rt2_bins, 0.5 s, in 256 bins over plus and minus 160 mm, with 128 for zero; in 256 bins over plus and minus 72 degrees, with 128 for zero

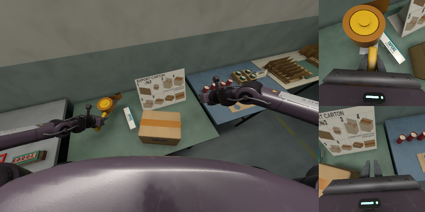R 532 -248 321, 60 16 -79, 26 -97 0, 11. L 446 390 179, 59 -12 -80, -20 -98 0, 22. Base. Camera 125 3 846, 54 1 -84, 2 -100 0

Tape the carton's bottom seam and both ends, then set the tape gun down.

0 128 128 128 128 128 128 229 98 180 56 129 130 135 254 128 128 128
